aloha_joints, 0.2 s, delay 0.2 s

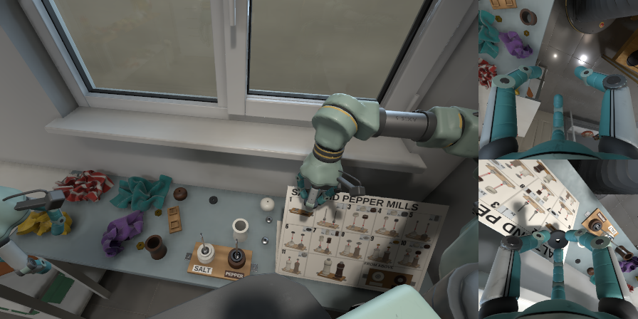R joints 84 71 -87 129 -123 110 132, 341 -325 281, -8 4 -100, 32 95 1, 29, tips 0 -23 146, 19 10 147, -20 12 146. L joints 131 49 -126 129 -97 86 -112, 374 238 380, 1 0 -100, -92 -40 0, 60, tips 0 38 147, 33 -19 147, -33 -19 146. Torso joints 491. Base. Head -21 44. Camera 102 -30 750, 67 -26 -70, -36 -93 0
[2.291, 0.863, -2.199, 2.258, -1.685, 1.499, -1.962, 0.42, 0.000, 0.038, 0.147, 0.033, -0.019, 0.147, -0.033, -0.019, 0.146, 1.463, 1.243, -1.511, 2.260, -2.153, 1.914, 2.296, 0.21, 0.000, -0.023, 0.146, 0.019, 0.010, 0.147, -0.020, 0.012, 0.146, 0.491, 0.000, 0.000, 0.000, -0.367, 0.770]

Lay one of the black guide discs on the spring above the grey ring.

[2.289, 0.864, -2.200, 2.262, -1.688, 1.496, -1.957, 0.42, 0.000, 0.038, 0.147, 0.033, -0.019, 0.147, -0.033, -0.019, 0.147, 1.376, 0.880, -1.545, 2.279, -2.303, 1.871, 2.513, 0.10, 0.000, -0.017, 0.144, 0.008, 0.005, 0.142, -0.010, 0.007, 0.142, 0.493, 0.000, 0.000, 0.000, -0.367, 0.770]
